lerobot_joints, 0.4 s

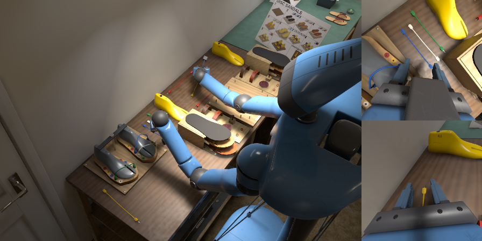R joints 13 49 41 -52 -53 -115, 780 -526 869, 44 -76 -48, -86 -51 0, 45. L joints -11 35 95 17 -106 -29, 648 40 924, 32 -36 -88, -75 -66 0, 60. Torso joints 554. Base. Camera -118 911 2285, 39 -54 -75, -80 -60 0
{"right_j1.pos": 13.3, "right_j2.pos": 49.5, "right_j3.pos": 41.0, "right_j4.pos": -52.4, "right_j5.pos": -53.0, "right_j6.pos": -115.1, "right_grip.pos": 48, "left_j1.pos": -11.0, "left_j2.pos": 35.2, "left_j3.pos": 95.0, "left_j4.pos": 17.5, "left_j5.pos": -106.1, "left_j6.pos": -29.0, "left_grip.pos": 64, "t1.pos": 553.6, "forward.pos": 0.0, "left.pos": 0.0, "turn_left.pos": 0.0}

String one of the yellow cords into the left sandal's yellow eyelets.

{"right_j1.pos": 13.4, "right_j2.pos": 49.6, "right_j3.pos": 40.0, "right_j4.pos": -52.8, "right_j5.pos": -52.4, "right_j6.pos": -114.3, "right_grip.pos": 48, "left_j1.pos": -11.0, "left_j2.pos": 35.2, "left_j3.pos": 94.8, "left_j4.pos": 17.4, "left_j5.pos": -106.0, "left_j6.pos": -29.0, "left_grip.pos": 64, "t1.pos": 554.5, "forward.pos": 0.0, "left.pos": 0.0, "turn_left.pos": 0.0}
